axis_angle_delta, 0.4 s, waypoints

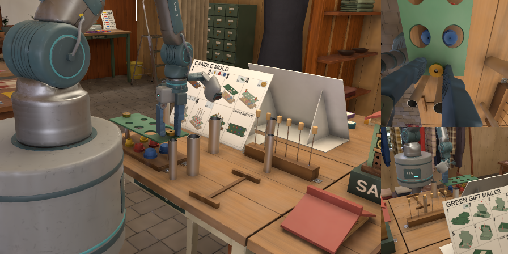R 386 278 114, -1 -1 -100, 99 13 -1, 40. Base. Camera 60 -791 522, 31 89 -33, 95 -32 3

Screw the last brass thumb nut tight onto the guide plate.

position: -1.0 1.3 0.0; rotation: 0.01 0.01 1.00 54.4
base: 0.0 0.0 0.0
